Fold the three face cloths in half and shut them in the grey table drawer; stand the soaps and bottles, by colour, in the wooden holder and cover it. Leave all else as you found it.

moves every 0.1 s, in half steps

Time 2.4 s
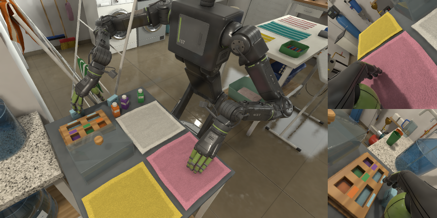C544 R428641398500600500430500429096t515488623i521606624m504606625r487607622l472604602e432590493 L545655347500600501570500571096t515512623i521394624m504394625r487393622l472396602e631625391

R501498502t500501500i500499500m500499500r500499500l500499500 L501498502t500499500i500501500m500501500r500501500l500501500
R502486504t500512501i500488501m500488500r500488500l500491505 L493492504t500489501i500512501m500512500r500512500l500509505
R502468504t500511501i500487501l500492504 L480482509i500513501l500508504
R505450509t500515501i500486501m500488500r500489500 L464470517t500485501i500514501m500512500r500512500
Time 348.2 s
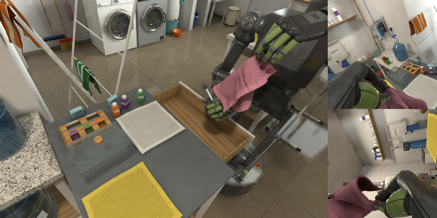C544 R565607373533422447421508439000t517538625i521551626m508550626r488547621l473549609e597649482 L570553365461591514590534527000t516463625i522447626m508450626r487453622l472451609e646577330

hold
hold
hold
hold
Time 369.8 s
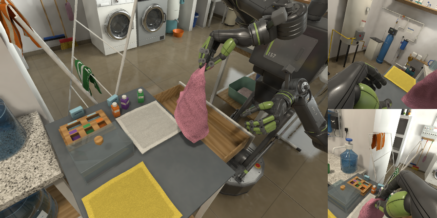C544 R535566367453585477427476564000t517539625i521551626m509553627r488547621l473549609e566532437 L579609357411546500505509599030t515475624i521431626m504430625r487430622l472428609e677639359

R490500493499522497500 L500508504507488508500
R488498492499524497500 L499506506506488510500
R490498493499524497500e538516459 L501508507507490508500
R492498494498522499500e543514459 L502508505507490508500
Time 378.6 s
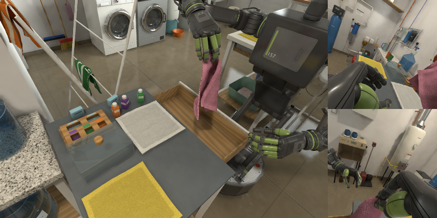C544 R544566382533592478516472405000t517540625i521551626m508551627r488547621l473549609e537559481 L584615346426534559566515574030t515475624i521431626m504430625r487430622l472428609e712601332

R504498504501472503500 L500498500500506500500
R504498504501474503500 L500498500499506502500
R506498505501474503500 L502498501499504502500
R505498507501472503500 L501498503499504502500
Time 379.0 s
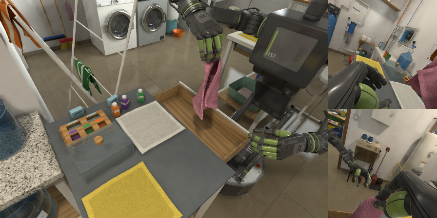C544 R545566383535593487538473412000t518540625i521551626m508551627r488547621l473549609e538560474 L584615346429534562569516571030t515475624i521431626m504430625r487430622l472428609e711597330

R504498506502474501500 L501498503499506502500
R504498504500478500500 L502498501
R504498504499484502500 L502498501498502499500
L501498503498502499500
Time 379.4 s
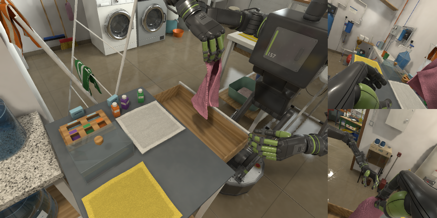C544 R546566383536593493552474418000t518540625i521551626m508551627r488547621l473549609e539559467 L584615346431534564571517569030t515475624i521431626m504430625r487430622l472428609e710593328

R500496504500498500500
hold
hold
hold
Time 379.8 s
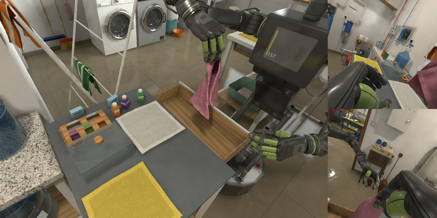C544 R546566384536593493553474420000t518540625i521551626m508551627r488547621l473549609e539559467 L584615345431534564571517568030t515475624i521431626m504430625r487430622l472428609e710592328

hold
hold
hold
hold
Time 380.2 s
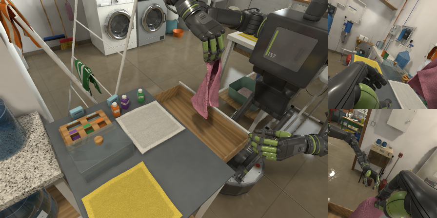C544 R546566384536593494553474419000t518540625i521551626m508551627r488547621l473549609e539559467 L584615345431534564571517568030t515475624i521431626m504430625r487430622l472428609e710592328

hold
hold
hold
R501498503498500504500
R501498503496502509500
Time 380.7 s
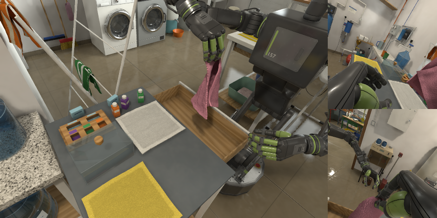C544 R546566383534594493554475420000t518540625i521551626m508551627r488547621l473549609e539559467 L584615345431534564571517568030t515475624i521431626m504430625r487430622l472428609e710592328

R502496501493504514500e498492517
R502496501489504517500
R502498501489504517500
R502498501489504517500
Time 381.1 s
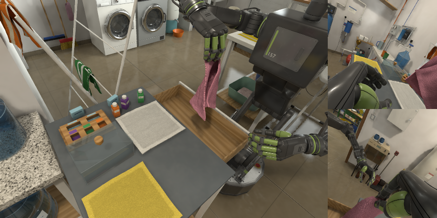C544 R546566383522597485554476419000t518540625i521551626m508551627r488547621l473549609e539558471 L584615346431534564571517568030t515475624i521431626m504430625r487430622l472428609e710592328

R502498501488504519500
R502498501488504519500
R502498501488504519500
R502496501489504517500
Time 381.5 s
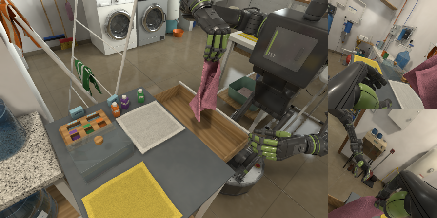C544 R545566382509597478555477420000t518540625i521551626m508551627r488547621l473549609e538558476 L584615346431534564571517568030t515475624i521431626m504430625r487430622l472428609e710592328

R503498499491504518500e500490518
R503498499491506518500
R502498501488506519500
R502500501488504519500
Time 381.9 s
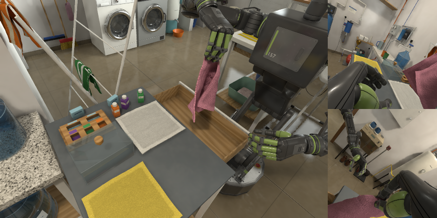C544 R545566381495595470555478419000t518540625i521551626m508551627r488547621l473549609e538557480 L584615345431534564571517568030t515475624i521431626m504430625r487430622l472428609e710592328

R502500501489504517500
R502498501491504518500
R500498500490504520500
R503500499488504519500
